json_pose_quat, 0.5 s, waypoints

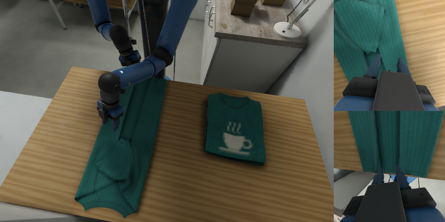R 268 -4 81, 9 30 -95, 17 -95 -28, 36. L 590 -31 96, 27 -13 -96, -38 -92 2, 48. Base. Camera 875 251 787, -50 -7 -86, -19 98 3
{"right": {"position": [0.268, -0.004, 0.081], "rotation": [0.147, -0.985, -0.076, -0.055], "gripper": 0.036}, "left": {"position": [0.590, -0.031, 0.096], "rotation": [0.038, 0.970, -0.192, 0.145], "gripper": 0.048}, "base": [0.000, 0.000, 0.000]}

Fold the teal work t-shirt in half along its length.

{"left": {"position": [0.579, -0.021, 0.120], "rotation": [0.026, 0.974, -0.173, 0.141]}}
